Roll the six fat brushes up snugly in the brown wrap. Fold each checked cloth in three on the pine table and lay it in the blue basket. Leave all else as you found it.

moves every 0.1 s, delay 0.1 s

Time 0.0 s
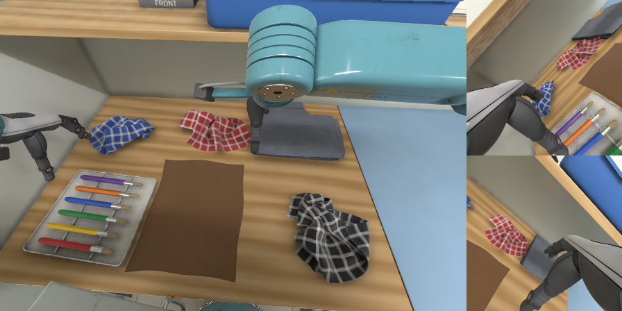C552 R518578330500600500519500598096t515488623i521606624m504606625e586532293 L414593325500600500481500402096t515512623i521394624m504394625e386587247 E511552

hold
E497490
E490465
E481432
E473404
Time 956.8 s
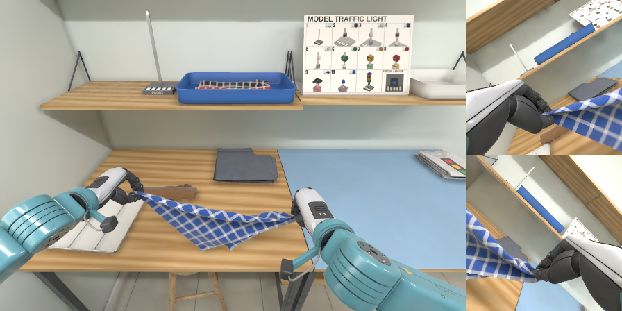C534 R543600335500585552499448585000t513541625i520550625m504548625e610594269 L442600351521586546503547412000t516462624i521447625m504447624e388590253 E500534

R500507492495500500500 L500507487497498505500
R500506492495500500500 L499506488498499506500
R500506492495500500500 L500506487498499506500
R500507493494500500500 L500507487498498506500
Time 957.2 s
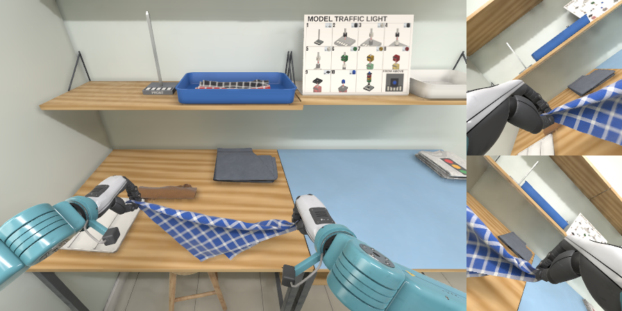C534 R543603332500589545499455589000t513541625i520550625m504548625e611594268 L442603345513589543502544410000t516462624i521447625m504447624e387590251 E500534

R500508493495500500500 L500507487497498505500
R500508493495500500500 L500507488497498505500
R501508494496500500500 L499507489498498505500
R501508495497500500500 L500508489498499505500
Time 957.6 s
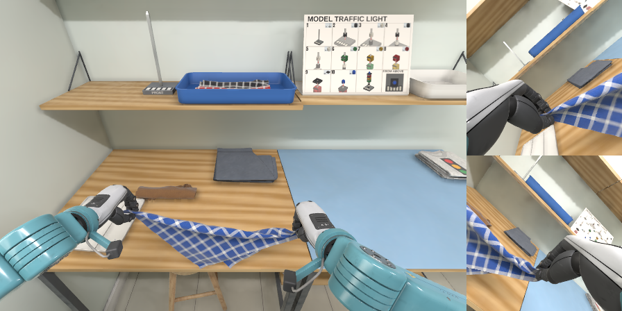C534 R543607328500592539499461592000t513541625i520550625m504548625e610595267 L441607339504591540501540409000t516462624i521447625m504447624e387591249 E500534

R500510495497500500500 L500510491498499504500
R500511496 L500512493499499503500
R500511497 L500514495
R500512498 L499514496
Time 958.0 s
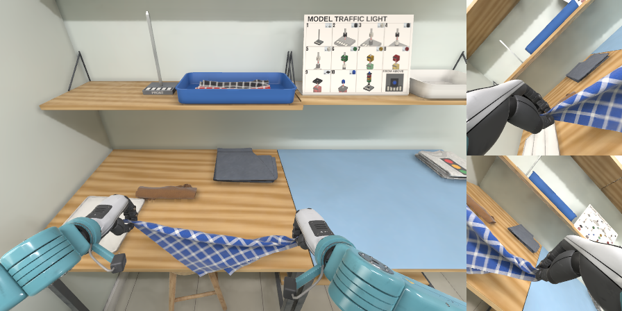C534 R543612327500593537499463593000t513541625i520550625m504549625e611596265 L441612336500592539500539408000t516462624i521447625m504447624e388593247 E500534

R500512499 L499515497
R500513499 L499516498
R501513499 L500516500
R501513500e503500495 L500515501
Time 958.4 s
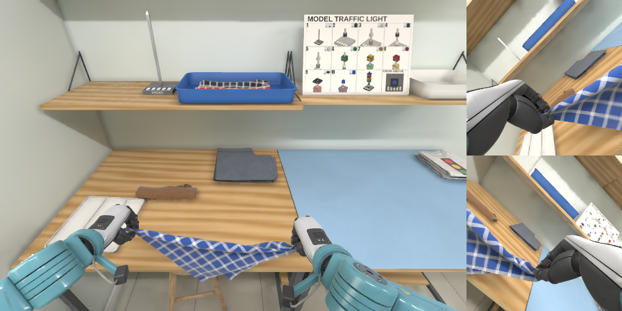C534 R543617326500593537499463593000t513541625i520550625m504549625e611598262 L441618336500592539500539408000t516462624i521447625m504447624e389594244 E500534

R500512501501500500500e502500496 L500513503
R500511503e501501497 L500512506500501501500
R500511504501500500500 L500511509
R500510506502500500500 L500509511500501500500
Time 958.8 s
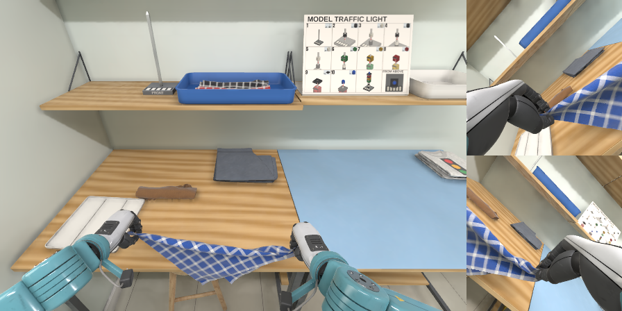C534 R543622328500593538499462593000t513541625i520550625m504549625e612598261 L441623338500592539499539408000t516462624i521447625m504447624e390596244 E500534

R500509507 L500507513
R500508508502500500500 L501507514501501500500
R500508510502500500500 L501507514501501500500
R500507511502500500500 L500507514501501500500
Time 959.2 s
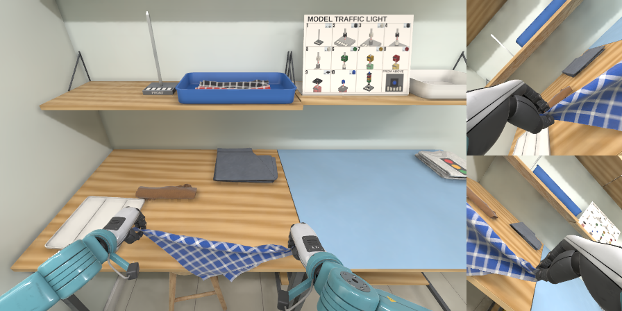C534 R543626332500591541499459591000t513541625i520550625m504548625e611599260 L441627345500592540498540408000t516462624i521447625m504447624e393598247 E500534

R500507511503500500500 L500507515501501500500
R500507511 L500507515500502500500
R500507510502500500500 L500507514
R500507511503500500500 L500507514501501500500
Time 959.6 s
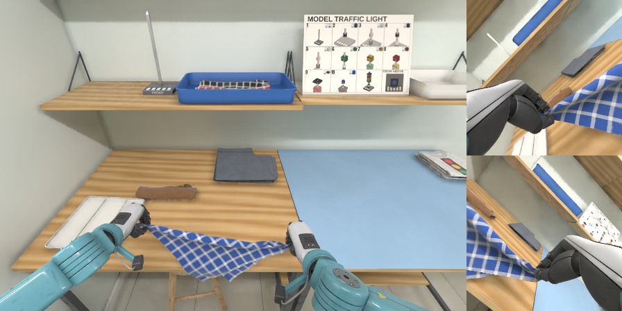C534 R543629337500590544499456590000t513541625i520550625m504548625e610600261 L441630351501592540496540408000t516462624i521447625m504447624e395599250 E500534

R500508510 L501508514501501500500
R501509509502500500500 L501508514501502500500
R500508509503500500500 L501509513
R499509508 L501509513501502500500
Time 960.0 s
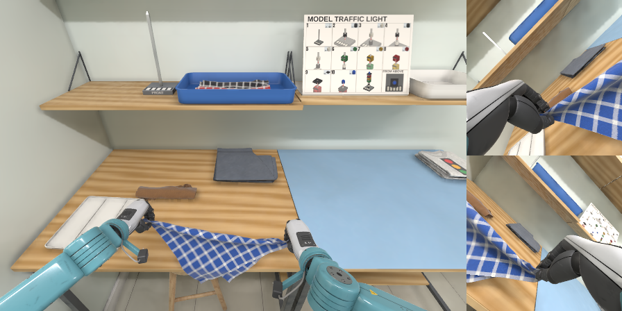C534 R543632341500588547499453588000t513541625i520550625m504548625e608601261 L442634357502591541494541409000t516462624i521447625m504447624e398600254 E500534

R500510508502500500500e498500502 L501510513501502500500
R501511508503500500500 L501510513501502500500
R501510508 L501509513500502500500
R500511507502500500500 L501509513500502500500
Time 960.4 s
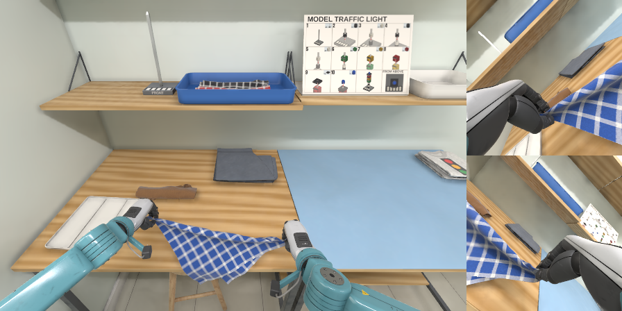C534 R543637344500587550499450587000t513541625i520550625m504548625e607602261 L442638363503591542491542410000t516462624i521447625m504447624e401601257 E500534

R499511507503500500500 L501509513501502500500
R500511507 L501510513501502500500
R500511507502500500500 L501510513501502499500
R500511507502500500500 L501510513501502499500
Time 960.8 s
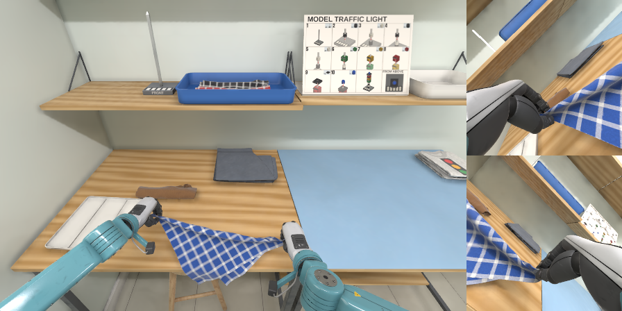C534 R543641347500585553499447585000t513541625i520550625m504548625e605604261 L443642368505590543489543410000t516462624i521447625m504447624e404601261 E500534

R500512506502500500500 L501510512501502500500
R500512506502500500500 L501510512501502500500
R500512506502500500500 L501511511501502500500
R500511505502500500500 L501512511501502500500
